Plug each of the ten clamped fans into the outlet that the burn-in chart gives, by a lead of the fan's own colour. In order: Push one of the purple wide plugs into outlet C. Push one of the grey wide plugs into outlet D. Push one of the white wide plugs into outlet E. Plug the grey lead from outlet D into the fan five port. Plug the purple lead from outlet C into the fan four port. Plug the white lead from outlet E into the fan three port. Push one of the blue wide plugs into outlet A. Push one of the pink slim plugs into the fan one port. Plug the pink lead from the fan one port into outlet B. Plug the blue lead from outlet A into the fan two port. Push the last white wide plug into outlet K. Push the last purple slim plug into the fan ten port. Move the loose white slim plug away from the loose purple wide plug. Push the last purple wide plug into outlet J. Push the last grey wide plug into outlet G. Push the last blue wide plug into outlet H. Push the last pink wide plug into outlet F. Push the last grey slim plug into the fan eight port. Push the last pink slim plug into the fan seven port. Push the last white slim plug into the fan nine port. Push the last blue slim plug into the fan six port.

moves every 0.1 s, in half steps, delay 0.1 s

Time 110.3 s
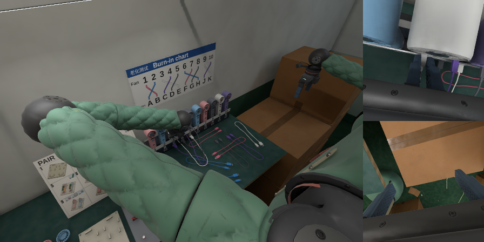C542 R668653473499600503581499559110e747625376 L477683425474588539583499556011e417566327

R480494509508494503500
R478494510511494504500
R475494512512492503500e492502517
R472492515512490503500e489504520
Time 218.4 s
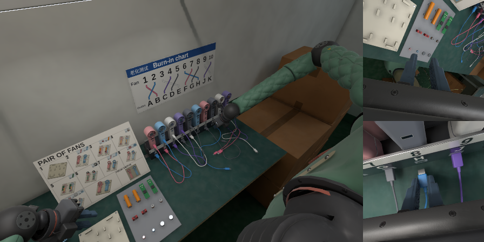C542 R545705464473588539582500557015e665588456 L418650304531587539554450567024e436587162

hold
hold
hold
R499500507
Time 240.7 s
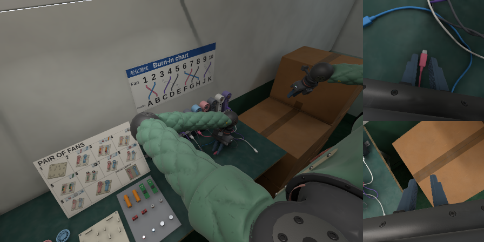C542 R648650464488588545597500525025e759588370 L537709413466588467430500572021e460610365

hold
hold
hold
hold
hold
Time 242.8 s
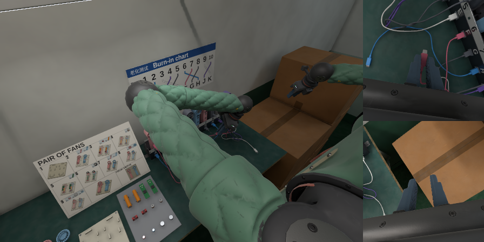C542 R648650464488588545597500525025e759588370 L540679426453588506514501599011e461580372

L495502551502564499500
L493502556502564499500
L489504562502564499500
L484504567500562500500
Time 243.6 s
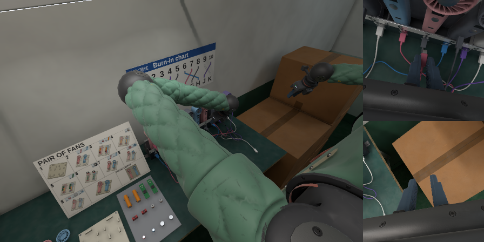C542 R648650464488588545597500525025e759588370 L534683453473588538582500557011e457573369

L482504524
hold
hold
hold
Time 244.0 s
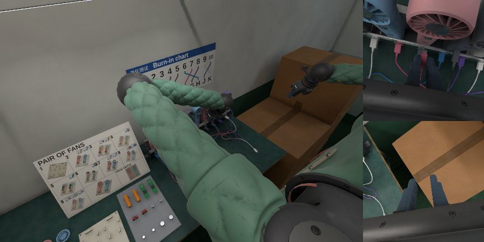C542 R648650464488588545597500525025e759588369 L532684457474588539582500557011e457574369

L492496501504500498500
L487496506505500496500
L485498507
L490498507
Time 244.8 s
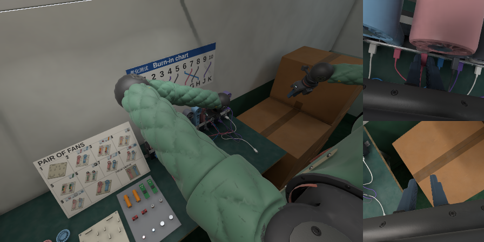C542 R648650464488588545597500525025e759588369 L529684460476589540582497557011e455574368

L488498512
hold
L497498499
L500496496
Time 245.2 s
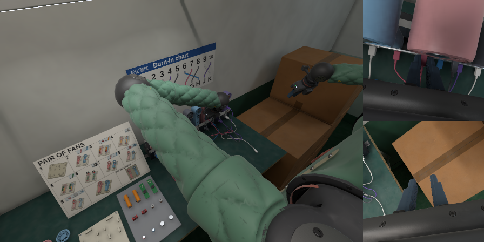C542 R648650464488588545597500525025e759588370 L529684461476589540583497556011e455575368

L502496495
hold
hold
hold
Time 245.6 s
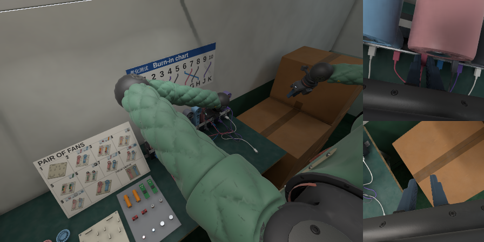C542 R648650464488588545597500525025e759588370 L529684461475588540582497557011e455574368

hold
L500496496499500498510
hold
L500496496500500500500
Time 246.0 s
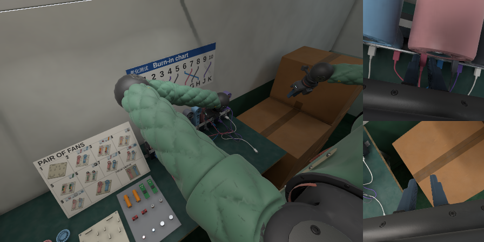C542 R648650464488588545597500525025e759588369 L529683460476588540582497556021e455574368

hold
R511496506 L503488492
R531496521 L510472482
R556496536 L521464473500490500500
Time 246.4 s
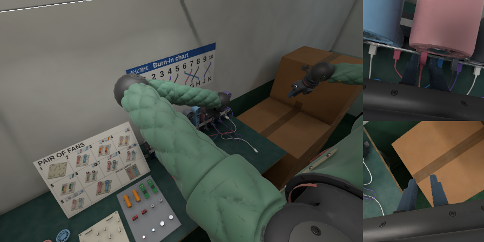C542 R651650466488588545597500525025e760588368 L530681459476588540582497556021e455573368

R577498549e506502480 L532468464500470500500
R578498550e505508482 L540480462500452500500
R566498543e503502492 L543494463498444501500
R542496529e501498502 L543504463498440501500
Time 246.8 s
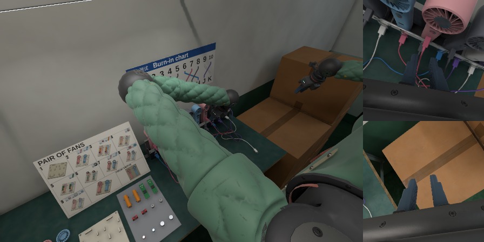C542 R666650477488588545597501525025e761589362 L538677452465588531561497579021e461573372

R518496511 L540508462500440500500
L539508465501440502500
L541506464498440501500
L543510463498440501500
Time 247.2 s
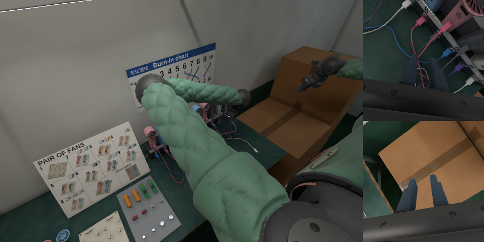C542 R669650478488588545597500525025e762589361 L546680444455588511520498598021e471581377

L543510465500440500500
L545512464500440500500
L544510467500440500500
L544510467500442500500
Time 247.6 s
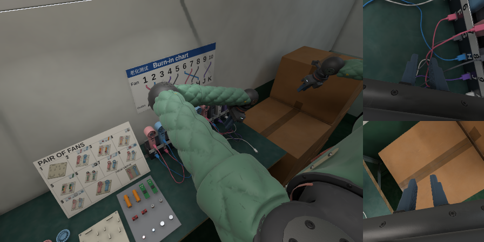C542 R669651478488588545597500525025e762589361 L556682437454588490476498597021e479591380

L544512467500440500500
L546514466500440500500
L547512468500442500500
L549512467499440498500
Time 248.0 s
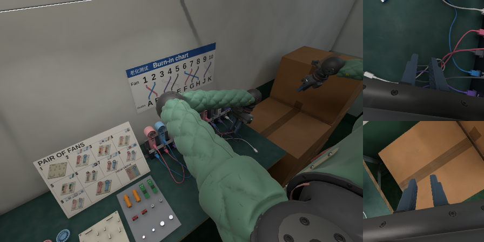C542 R669650478488588545597500525025e762589361 L566686431463588471436498577021e484602380

L547512468499440498500
L548514470500440500500
L548514470500440500500
L550514471499440498500
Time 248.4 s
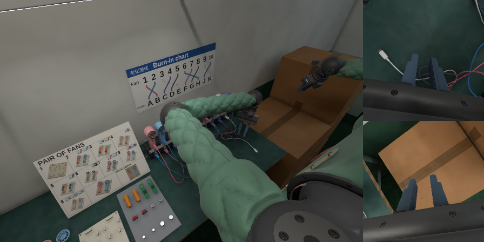C542 R669650478488588545597500525025e762589361 L577689424480588458409499541021e485612378

L548516471499442498500
L550516471499440498500
L551516472500440500500
L548516476500442500500
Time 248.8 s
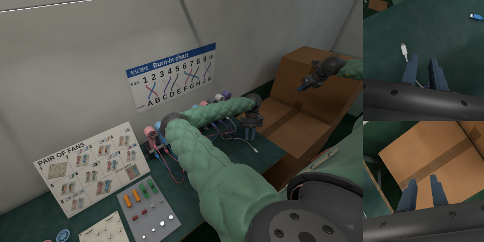C542 R669650478488588545597500525025e762589361 L588693419501588453400499497021e484623374

L547520477502444499500
L537526481501454497500
R498496496 L523530487501472497500
L508526494500490500500
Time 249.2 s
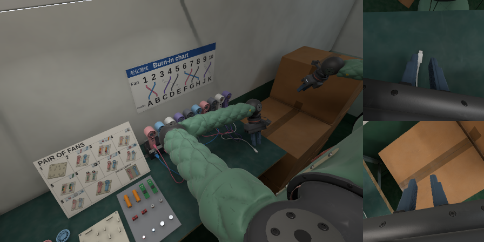C542 R669650478488588545597500525025e762589361 L595699415516588456406500466021e482631369

hold
hold
hold
hold
hold
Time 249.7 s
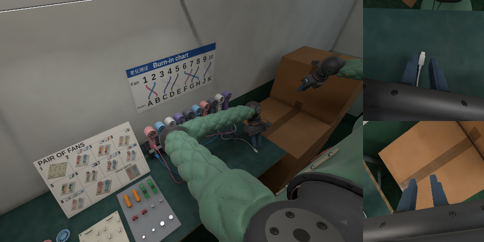C542 R669650478488588545597500525025e762589361 L596701415516588456406500465021e483632369

L499514498
L499532498500502500500
L499538498
L499532498
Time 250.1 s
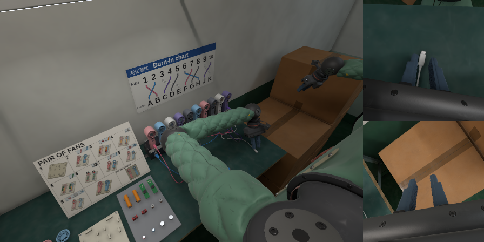C542 R669650478488588545597500525025e762589361 L596706415516588455406500466021e484634368

L499518498
L501506497502500499479
hold
L498498496
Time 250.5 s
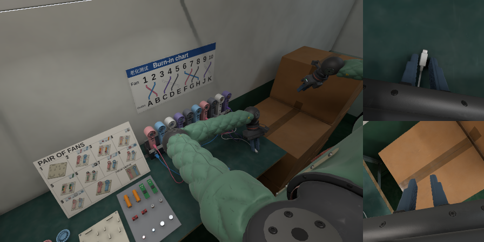C542 R669650478488588545597500525025e762589361 L596709415516588456406500466015e485635368

hold
L500494496
L503478492500504500500
L508460483500510500500
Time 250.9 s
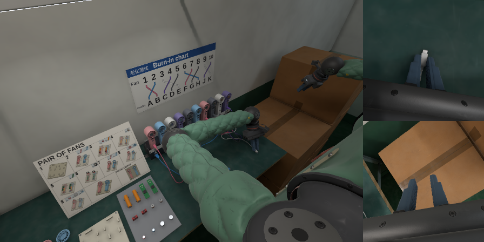C542 R669650478488588545597500525025e762589361 L596708415516588456406500467011e485635368

L521456455500526500500
L535458427500544500500
L539464416500556500500
L532468426498562501500
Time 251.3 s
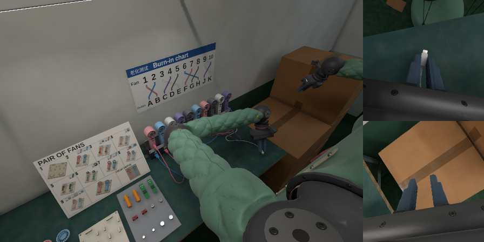C542 R669650478488588545597500525025e762589361 L602700402502589454400500496011e488630372

L515466456498566501500
L498464486500568500500
L479462516500568500500
L468464532500568500500
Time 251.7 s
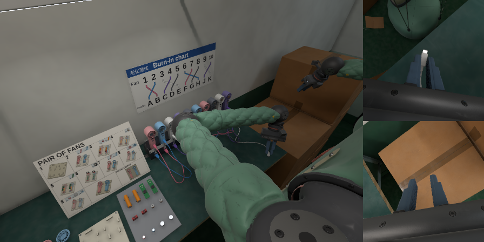C542 R669651478488588545597500525025e761589362 L602693398480588458410500543011e496620379

L459462549501568502500
L456460562501568502500
L452462568500568500500
L451466571500566500500
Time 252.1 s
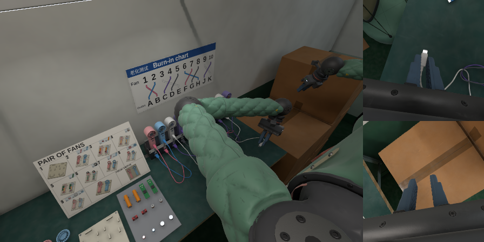C542 R669650478488588545597500525025e761589362 L593685411461588473443500582011e499604384

L451470575502566499500
L450474578502568499500
L451480577502568499500
L452482579501570502500
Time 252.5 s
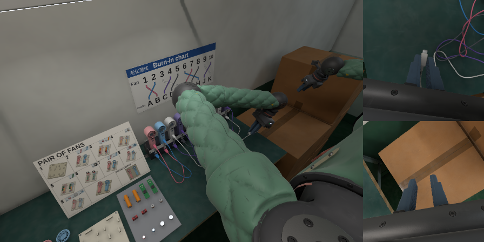C542 R669650478488588545597500525025e762589362 L583680428454588495490500599011e497590386

L454486578501568502500
L455492580502568499500
L453498581501568497500
L452500583500568500500
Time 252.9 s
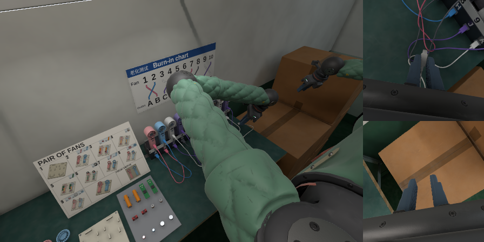C542 R669650478488588545597500525025e762589361 L573679446457588518539500592011e491580385

L454504582500566500500
L454506582502564499500
L456508577501554497500
L457508570502542499500
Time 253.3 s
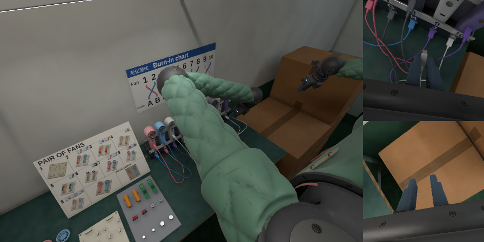C542 R669650478488588545597500525025e762589361 L564681465469588535576501565011e484576383

L466510555502524499500
L472510539
L483506521
L495500504
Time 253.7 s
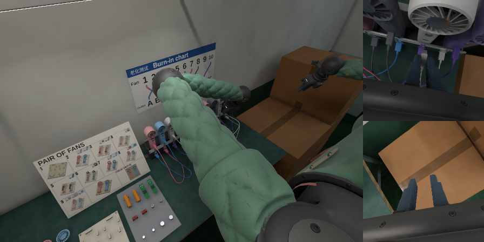C542 R669651478488588545597500525025e762589361 L558683474473588539583500556011e482578382

hold
hold
L492496501
L485496507
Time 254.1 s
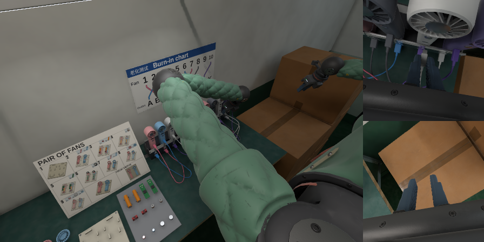C542 R669650478488588545597500525025e762589361 L557683475473588539583500556011e482578382

L486498508
L492498506
L494496505
L492496506
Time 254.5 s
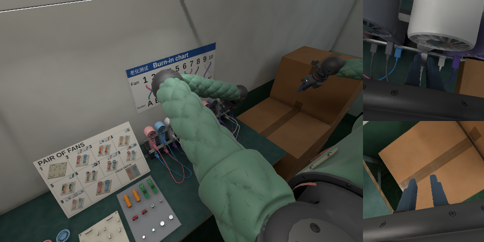C542 R669650478488588545597500525025e762589361 L555684477474588539583500556011e482578382

L490496511
L486496513
L488496512501500502500
hold
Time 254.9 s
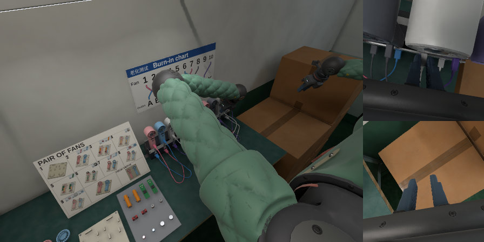C542 R669650478488588545597500525025e762589361 L554683478474589538583500556011e482579382

L496498502
L500498496
hold
L499496494
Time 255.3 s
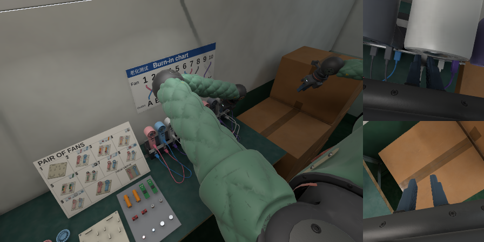C542 R669651478488588545597500525025e761589362 L554684478473588539583501556011e482578382

hold
hold
L500496496500498500510
hold
L500496496500500500500
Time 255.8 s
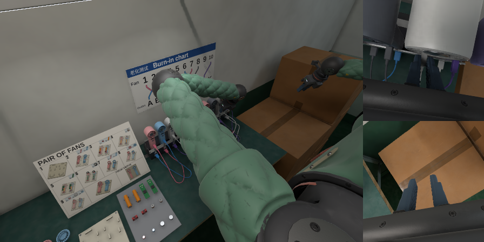C542 R669650478488588545597500525025e762589361 L554684478473588539582500557011e482578382

hold
R488500488500506500500 L503488492
R464510470500516500500 L510470482
R442518454500526500500e485496549 L500458465
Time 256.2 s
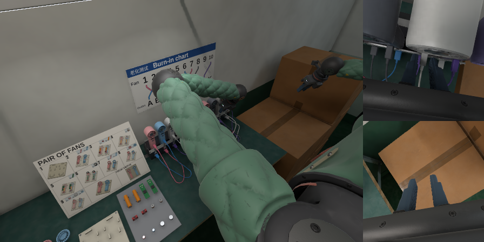C542 R667651477490588546598500522025e761589363 L555682477473588539582500557021e481577382

R425524442500534500500e478496567 L473456444500498500500
R415526433500538500500e469488587 L447462427500496500500
R409528429500538500500e461478603 L431470421500494500500
R412530432500538500500e448472618 L427476421500494500500
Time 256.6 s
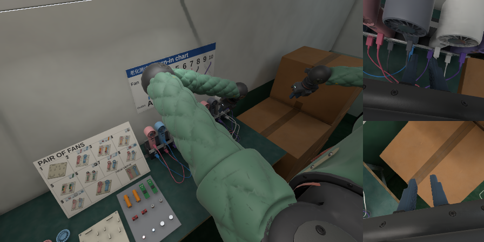C542 R650657465501588547600500497025e756587379 L548674465472588538581500558021e468568375

R416530435500538500500e432468632 L427480421500494500500
R415528440500538500500 L427480421498494501500
R418528445500536500500 L428482423498494501500
R419526447498536501500 L427482426500494500500
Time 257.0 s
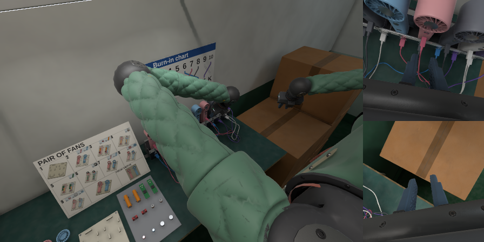C542 R632664452515588545595500469025e740580407 L532670449471588537579500561021e452562365

R416526441498536501500e372466644 L426484424500494500500
R416526435498536501497e354470634 L425482422500494500500
R419526429500536500497 L422482421500494500500
R421528422500538500500 L422482419498494501500
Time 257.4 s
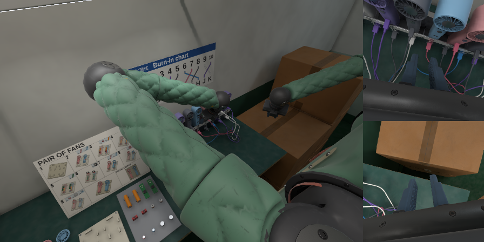C542 R614670440526588539584500445023e711574436 L516667433470588536576500565021e437557351

R419528418498538501500 L421482417498494501500
R418528421498538501500e341524576 L419482418500494500503
R417530424500538500500e343530565 L418484416500494500500
R414530423500538500500e350542551 L415484414498492501500
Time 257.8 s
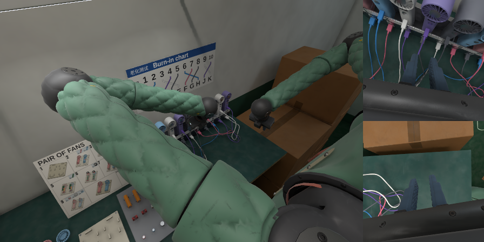C542 R596677423536588531565500424022e677579453 L498663416468588535574500568021e422553332

R415530424498538501500e362550534 L415484415498492501500
R414530427498540501500e368554523 L415482415500494500500
R412532428500540500500e371558515 L415482414500494500500
R411534426500538500500e381558508 L414482412500494500500
